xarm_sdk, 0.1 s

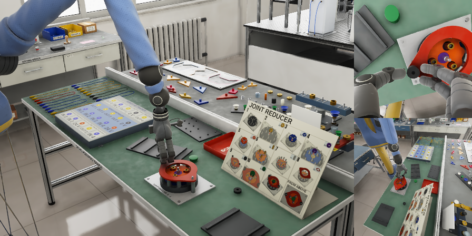R 175 -864 77, 0 0 -100, -82 -57 0, 30, tips 0 -27 159, 15 25 160, -15 26 161. Base. Camera -1157 -1422 905, 85 32 -41, 32 -94 -6
arm.set_servo_cartesian([175.3, -864.2, 77.3, 179.9, -0.1, -55.4])
arm.set_gripper_position(166)
arm.move_thumb(0.0, -26.8, 158.9)
arm.move_index(15.2, 25.3, 160.5)
arm.move_middle(-15.2, 25.8, 160.6)
base.move(0.0, 0.0, 0.0)

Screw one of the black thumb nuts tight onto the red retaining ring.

arm.set_servo_cartesian([175.9, -864.3, 77.6, 179.9, -0.1, -30.5])
arm.set_gripper_position(136)
arm.move_thumb(0.0, -23.3, 158.9)
arm.move_index(15.2, 21.3, 160.5)
arm.move_middle(-15.2, 21.7, 160.6)
